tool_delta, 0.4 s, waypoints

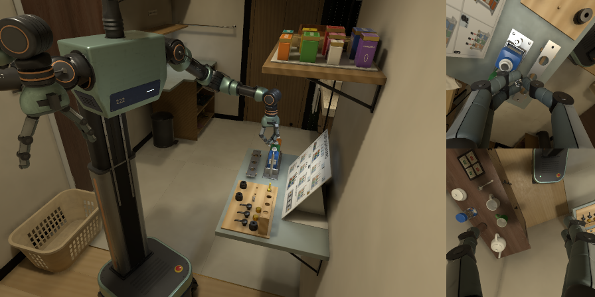R -357 331 555, 0 100 0, 57 0 82, 126, tips 0 -75 146, 12 74 147, -12 74 147. L 250 697 1274, 4 100 1, -98 4 -19, 0, tips 0 10 145, 12 -7 146, -12 -7 146. Base. Camera 882, 1 51 86, 100 -3 0

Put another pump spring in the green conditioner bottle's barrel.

R500499500 L450443497500499493500t500496498i500503498m500503498 B500500500
